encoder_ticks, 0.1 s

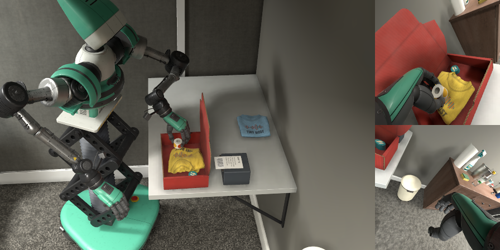R joints 38 124 -80 132 24 -12 77, 287 -458 89, 0 0 -100, 100 -10 0, 50, tips 15 14 125, 21 79 125, 4 79 125, -13 80 121, -28 82 109. L joints 67 24 -86 120 24 -91 82, 400 -48 115, 5 -1 -100, -99 15 -5, 27, tips 14 -25 124, 21 -67 126, 4 -66 125, -13 -60 122, -27 -63 109. Torso joints 272. Base. Camera 871 -1501 1381, -22 76 -61, 96 28 0
2481,3462,1141,3548,2320,1914,2919,50,15,14,125,21,79,125,4,79,125,-13,80,121,-28,82,109,2810,2322,1073,3416,2318,1008,2985,27,14,-25,124,21,-67,126,4,-66,125,-13,-60,122,-27,-63,109,272,0,0,2048

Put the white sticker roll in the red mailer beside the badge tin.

2482,3459,1139,3547,2318,1913,2919,50,15,14,125,21,79,125,5,79,125,-13,80,121,-28,82,110,2807,2208,1074,3304,2301,967,3024,12,16,-37,122,20,-57,124,4,-63,124,-13,-60,122,-27,-63,109,273,0,0,2048
